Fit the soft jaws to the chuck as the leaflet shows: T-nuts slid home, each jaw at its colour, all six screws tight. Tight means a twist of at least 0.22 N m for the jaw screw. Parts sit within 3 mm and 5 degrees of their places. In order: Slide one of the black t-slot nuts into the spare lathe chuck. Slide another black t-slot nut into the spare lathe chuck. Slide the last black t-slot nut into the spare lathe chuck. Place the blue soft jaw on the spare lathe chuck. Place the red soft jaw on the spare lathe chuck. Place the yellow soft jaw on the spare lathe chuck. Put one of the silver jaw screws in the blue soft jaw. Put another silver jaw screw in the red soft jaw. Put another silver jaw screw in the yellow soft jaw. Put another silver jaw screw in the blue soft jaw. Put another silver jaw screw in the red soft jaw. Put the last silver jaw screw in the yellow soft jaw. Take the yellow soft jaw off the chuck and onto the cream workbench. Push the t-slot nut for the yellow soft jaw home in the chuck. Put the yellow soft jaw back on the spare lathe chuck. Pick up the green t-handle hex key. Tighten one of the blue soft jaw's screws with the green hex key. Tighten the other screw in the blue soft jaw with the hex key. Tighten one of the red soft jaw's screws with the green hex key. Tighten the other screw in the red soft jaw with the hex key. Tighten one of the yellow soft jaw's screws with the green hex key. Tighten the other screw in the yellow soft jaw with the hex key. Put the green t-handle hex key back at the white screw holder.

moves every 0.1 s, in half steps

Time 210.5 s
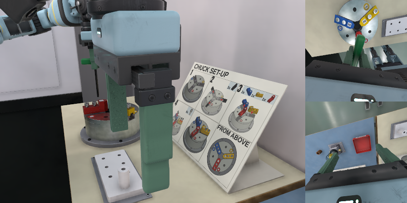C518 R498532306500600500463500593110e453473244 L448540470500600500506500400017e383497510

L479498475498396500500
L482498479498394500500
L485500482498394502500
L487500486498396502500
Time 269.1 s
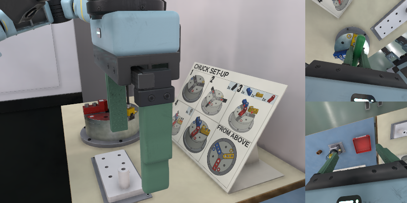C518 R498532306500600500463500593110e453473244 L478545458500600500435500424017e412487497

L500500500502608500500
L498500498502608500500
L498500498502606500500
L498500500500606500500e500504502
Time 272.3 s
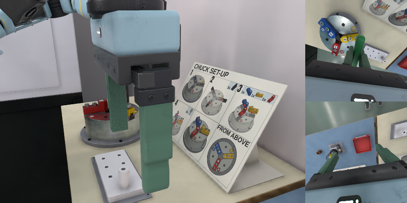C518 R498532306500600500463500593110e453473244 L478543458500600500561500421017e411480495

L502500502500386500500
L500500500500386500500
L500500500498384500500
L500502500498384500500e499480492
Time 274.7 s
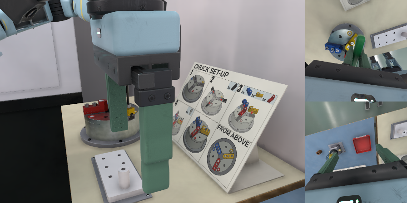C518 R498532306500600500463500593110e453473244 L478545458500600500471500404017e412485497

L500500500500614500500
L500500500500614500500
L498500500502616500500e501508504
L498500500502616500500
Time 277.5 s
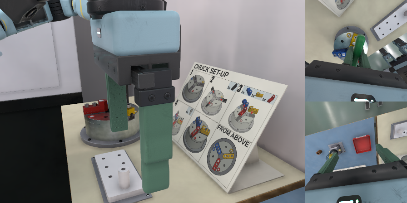C518 R498532306500600500463500593110e453473244 L478543458500600500458500409017e411483496

L502498500500384500500
L502500500500384500500
L502498500500384500500e499482494
L500498500498386500500
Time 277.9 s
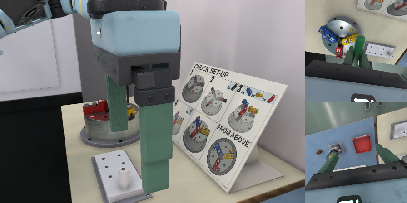C518 R498532306500600500463500593110e453473244 L479543458500600500544500410017e411480495

L500498500498386500500
L500500500498384500500e499478492
L500502502500384500500
L500500500500384502500
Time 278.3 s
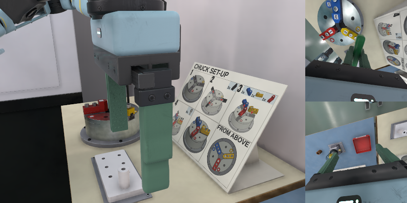C518 R498532306500600500463500593110e453473244 L479543458500600500597500477017e411476494

L500502500498384500500
L500504502498394500500
L498504500498434500500
L500504500
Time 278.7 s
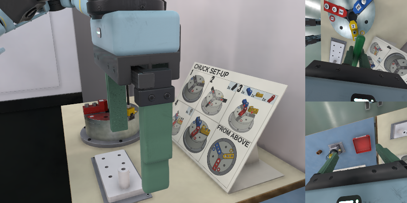C518 R498532306500600500463500593110e453473244 L478544458500600500588500547017e411474493

L500508500500496500500
L500510500
hold
hold
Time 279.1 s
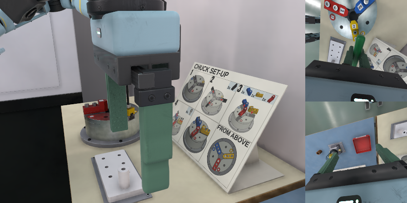C518 R498532306500600500463500593110e453473244 L478546458500600500587500549017e411475493

hold
L500498500502550500500e500500500
L500500500502598500500
L500500500502614500500
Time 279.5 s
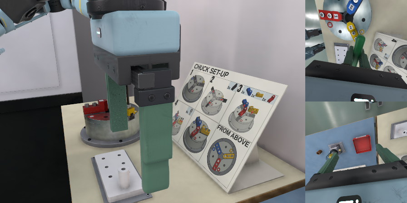C518 R498532306500600500463500593110e453473244 L478545458500600500599500514017e411476493

L500500502502614500500
L500500502502614500500e501514506
L500500502502614500500
L500500500502616500500
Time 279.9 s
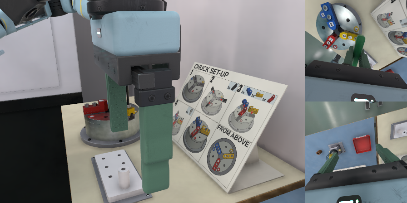C518 R498532306500600500463500593110e453473244 L478545458500600500574500433017e412480495

L500500500502616500500e501512504
L500500500502616500500
L500500500502616500500
L500500500500616500500e500510502
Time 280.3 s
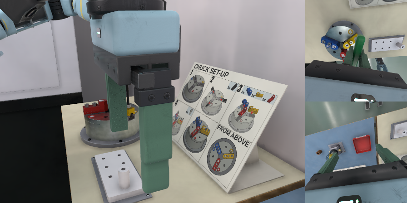C518 R498532306500600500463500593110e453473244 L478545458500600500494500400017e412483496

L500500500500614500500
L500500500502614500500
L500500500502616500500
L498500500502616500500e501508504
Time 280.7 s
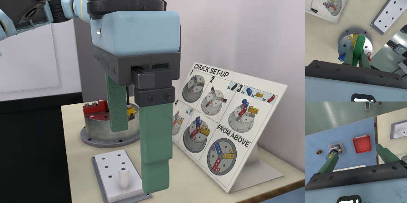C518 R498532306500600500463500593110e453473244 L478546457500600500419500441017e412486497

L498500500502616500500
L498500500500616500500
L498500500502616500500e498508502
L500500500502614500500
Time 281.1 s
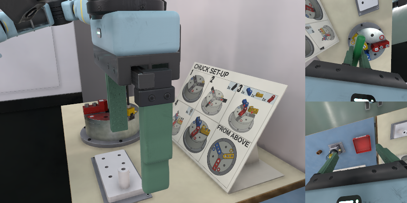C518 R498532306500600500463500593110e453473243 L478546457501600500403501526017e412488498

L500500500502614502500
L500500500502616502500e502508500
L498500500502616502500
L498500502500616500500
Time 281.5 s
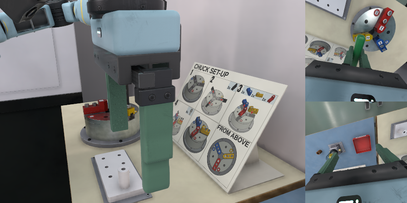C518 R498532306501600500463500593110e453473244 L478545457500600501459500591017e412490498

L498500502500608500500e498506502
L498490500502566502500
L500482500502514502500
L500484500500454502500
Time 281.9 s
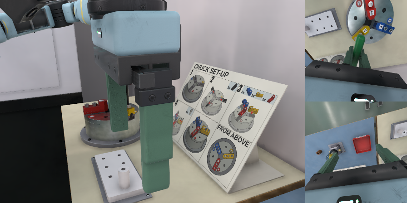C518 R498532306500600500463500593110e453473244 L478544458500600500507500600017e412490498

L500494500500408500500
L500500500500388500500e498488500
L500500500498386500500
L500498500498386500500
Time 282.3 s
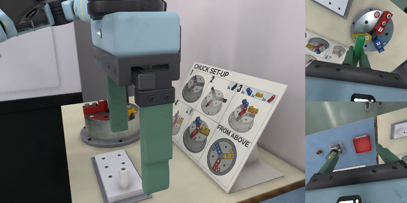C518 R498532306500600500463500593110e453473244 L478543458499600500434499576017e412488498

L500496500500384498500e495486497
L500500498500384500500
L500500498498386500500
L500504500498386500500e500488498
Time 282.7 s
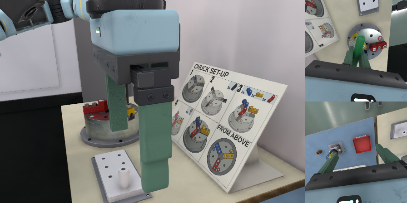C518 R498532306500600500463500593110e453473244 L478543458500600500400500497017e412486497

L502498500500384500500
L500498500500384500500
L500498500500384500500
L500498500498384500500e497484496
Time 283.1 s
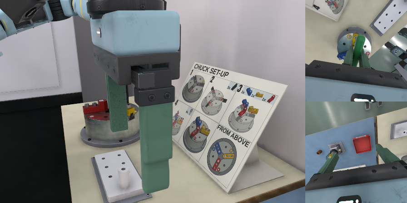C518 R498532306500600500463500593110e453473244 L478543458500600500439500421017e412484496

L502498500498384500500
L500500500500386500500
L500500500500386500500
L500500500500384500500e499478492
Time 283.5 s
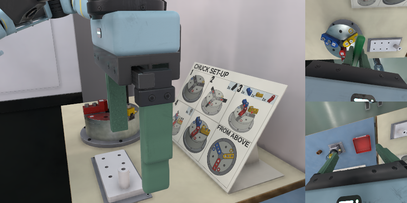C518 R498532306500600500463500593110e453473244 L478543458500600500523500403017e411481496

L500498500500384500500
L502498500498384500500
L500500500498384500500
L500500500498386500500
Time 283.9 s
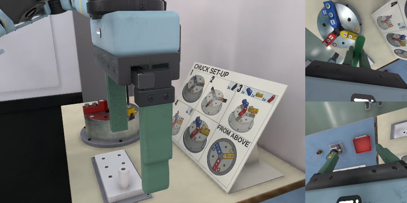C518 R498532306500600500463500593110e453473244 L478543458500600500590500457017e411477494

L500500500498386500500e500478490
L500502502500384502500
L500504500500392502500
L500504500500434500500
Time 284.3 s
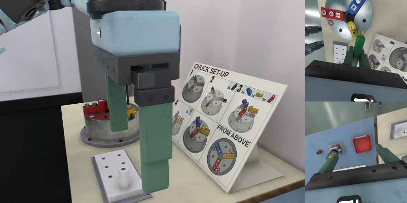C518 R498532306500600500463500593110e453473244 L478544458500600500592500540017e411473492

L500504500500478500500
L500508500500496500500
L500510500
hold
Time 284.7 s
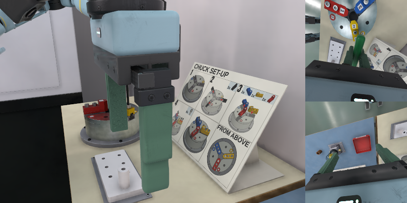C518 R498532306500600500463500593110e453473244 L478546458500600500587500549017e412473492

hold
hold
L500500500500548498500
L500500502500598498500
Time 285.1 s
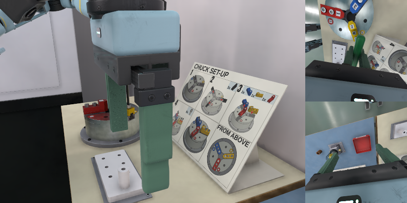C518 R498532306500600500463500593110e453473244 L478546458500600500597500525017e411474493

L500500502502614500500e499516508
L500500502502614500500
L500500500502616500500
L500500500502616500500e503514504
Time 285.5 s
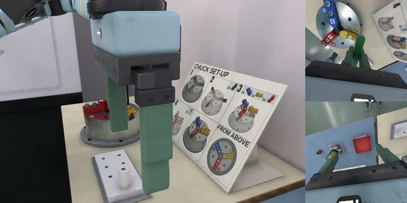C518 R498532306500600500463500593110e453473244 L478546458500600500581500441017e411478495

L500500500502614500500
L500500500502614500500
L500500500502616500500e499514506
L500500500502616500500
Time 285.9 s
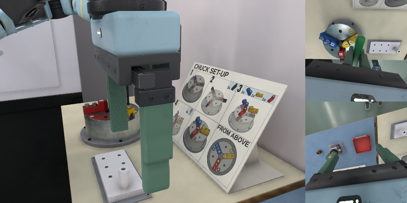C518 R498532306500600500463500593110e453473244 L479546458500600500506500400017e412481496

L500500500502616500500e501510504
L500500500500616500500
L500500500500614500500
L500500500502614500500e500510502
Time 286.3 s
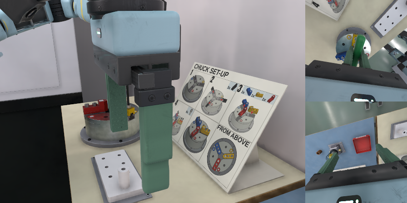C518 R498532306500600500463500593110e453473244 L479546458500600500427500432017e412485497

L498500500502616498500
L498500500502616500500
L500500500500616500500e502508502
L500500500500616500500
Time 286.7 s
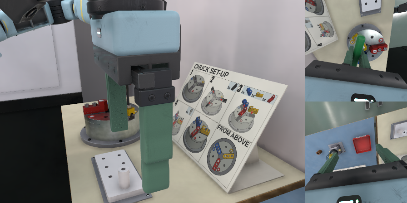C518 R498532306500600500463500593110e453473244 L478546458500600500401500515017e412487497

L498500500502614500500
L498500500502614500500e500508502
L498500500502616500500
L498500500502616502500
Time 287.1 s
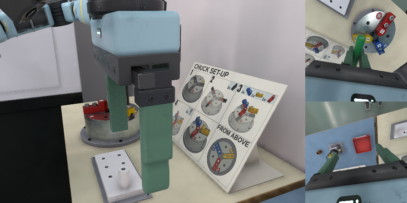C518 R498532306500600500463500593110e453473244 L478546458501600500449500586017e412489498

L500500500502616502500e502506500
L500500502502606502500
L498490500502566502500
L498482500500514502500
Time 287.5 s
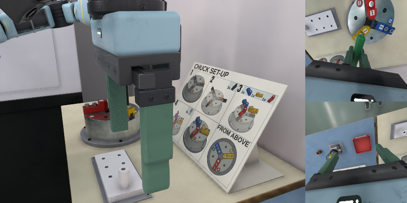C518 R498532306500600500463500593110e453473244 L478545458500600500508500600017e412491498

L500484500500454500500
L502494500500408500500e498488498
L500500500500390500500
L500500500498386500500
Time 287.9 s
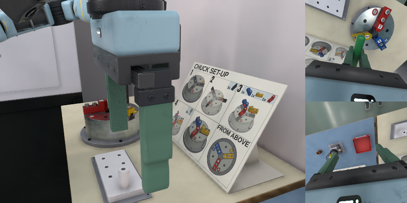C518 R498532306500600500463500593110e453473244 L478543458500600501443499582017e412488497

L500500500498384500500e496488499
L500498500498384500500
L500498498500386500500
L500502500500386500500e500486498
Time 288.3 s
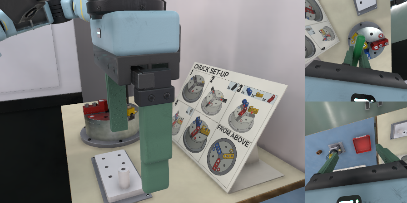C518 R498532306500600500463500593110e453473244 L478544458500600500400500508017e412486497

L502500500500384500500
L500498500498384500500
L500496500500384498500e495484497
L500500500500384500500
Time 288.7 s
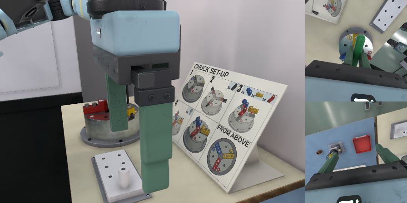C518 R498532306500600500463500593110e453473243 L478543458500600500431501427017e411483496

L500500500498384500500
L500500500498386500500e499486496
L500498500500386500500
L500498500500384500500
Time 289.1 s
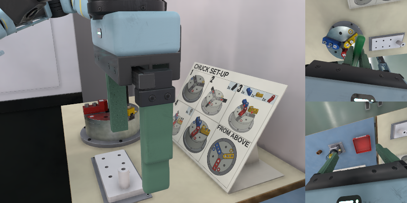C518 R498532306500600500463500593110e453473244 L478543458500600500513500401017e411480496

L500498500498384500500e499482492
L502500500498384500500
L502498500500384500500
L500504500498386502500
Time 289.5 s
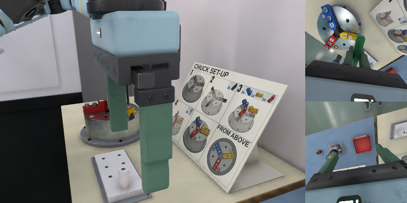C518 R498532306500600500463500593110e453473244 L478544458500600500585500447017e411477494

L500500500498386500500e499480492
L500500500500384500500
L500500500500384500500
L500502500498392500500
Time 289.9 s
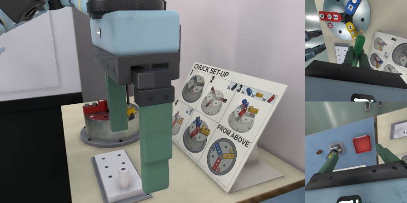C518 R498532306500600500463500593110e453473244 L478544458500600500595500532017e411473492

L500504500498434500500
L498506500500478500500
L500508500500496500500
L500508500
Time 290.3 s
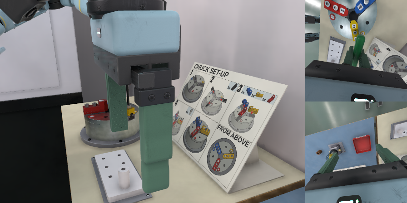C518 R498532306500600500463500593110e453473244 L478545458500600500587500550017e411472492

L500506500
hold
hold
hold
L500500500500548500500e500504502
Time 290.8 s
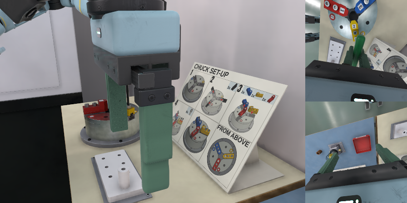C518 R498532306500600500463500593110e453473244 L478546458500600500587500550017e411473492

L500500502502598500500
L500500502502612500500
L500500502502612500500
L500500500502614500500e499512506
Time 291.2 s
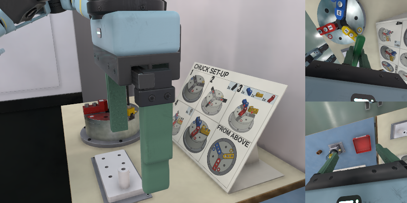C518 R498532306500600500463500593110e453473244 L478546458500600500596500473017e411477494

L500500500502614500500
L500500500502614500500
L500500500500614500500e499514506
L498500502500614500500
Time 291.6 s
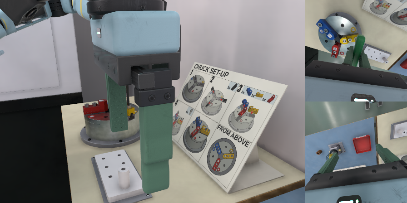C518 R498532306500600500463500593110e453473244 L478546458500600500540500409017e412480495

L498500500502614500500
L500500498502614500500e501512504
L500500500502614500500
L500500500502614500500
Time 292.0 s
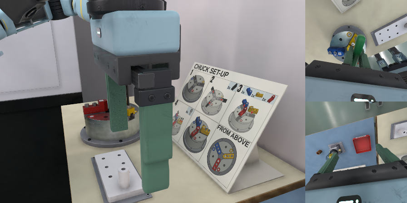C518 R498532306500600500463500593110e453473244 L478546458500600500456500410017e412483496

L500500500502614500500e500510502
L498500500502614500500
L498500500500614500500
L498500500500614500500e501510504
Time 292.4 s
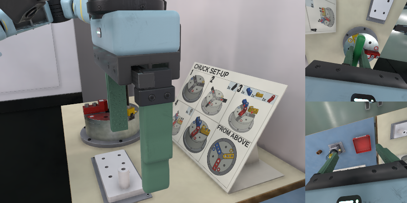C518 R498532306500600500463500593110e453473244 L478546458500600500403500477017e412486497

L500500500502614500500
L500500500502614500500
L498500500502614500500e500508502
L498500500502614500500
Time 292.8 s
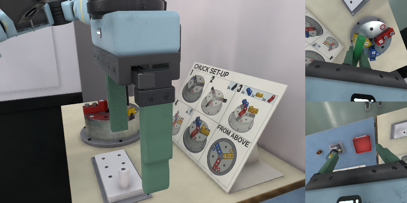C518 R498532306500600500463500593110e453473244 L478546458501600500420501560017e412488498

L498500500502612500500
L498500502502594502500e502504500
L498500502502570502500
L498502500502540502500
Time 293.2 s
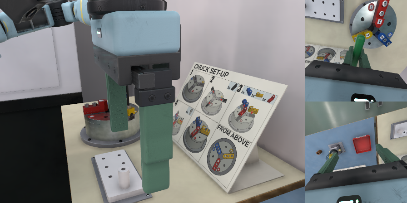C518 R498532306500600500463500593110e453473244 L478546458500600500476500597017e412490498

hold
L498502500500508500500
hold
hold
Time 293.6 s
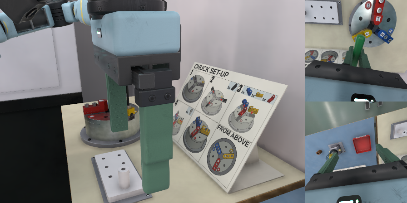C518 R498532306500600500463500593110e453473244 L478546458500600500481500598017e412490498

L498500500500490500500
L498498500500476500500
L498492500500478502500
L500482500500482502500
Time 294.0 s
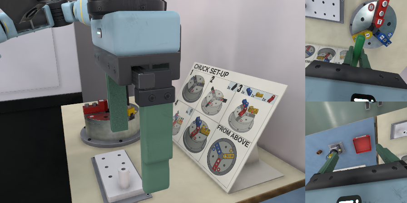C518 R498532306500600500463500593110e453473244 L478546458501600500469500595017e412490498

L500476500500462502500
L500474500500436500500e497480496
L500480500500416500500e495478497
L500488502500406500500e495484497
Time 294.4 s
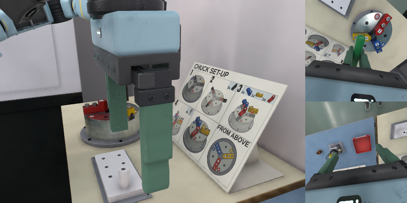C518 R498532306500600500463500593110e453473244 L478541458500600500431500572017e411486497

L500494502498402500500e496488499
L498496502498400500500
L497498505498400500500
L499496504500400500500
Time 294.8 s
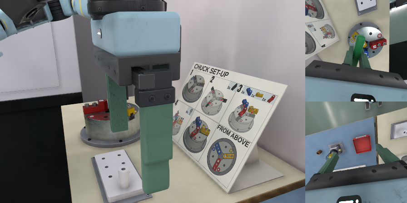C518 R498532306500600500463500593110e453473244 L478540459500600500400500505017e410484497

L499500504500400500500e495484497
L499500504500400500500
L499498504498400500500
L497500505498400500500
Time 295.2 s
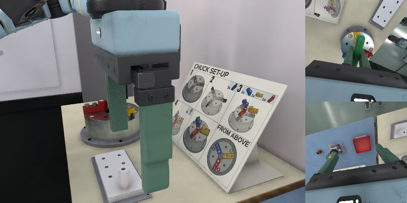C518 R498532306500600500463500593110e453473244 L477540460500600500425500434017e410481497

L499498506500400500500e495484497
L499498504500400500500
L499500504500398500500
L499500504498398500500
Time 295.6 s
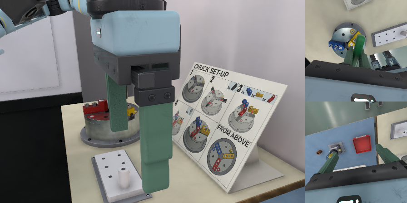C518 R498532306500600500463500593110e453473244 L477540461500600500493501400017e408478496

L499498504498400500500e495486497
L499498504500400500500
L498498502500400500500e497480492
L498502502498400500500
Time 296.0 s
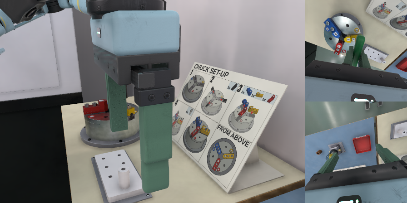C518 R498532306500600500463500593110e453473244 L477540461500600500564500423017e408475495

L500498502498402500500
L500500502498406502500
L500500500500428500500
L500500500500452500500e499486494
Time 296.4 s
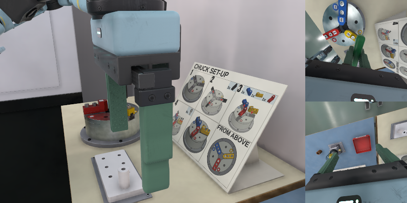C518 R498532306500600500463500593110e453473244 L477540462500600500598500480017e407473494

L498500500500476500500
hold
hold
hold
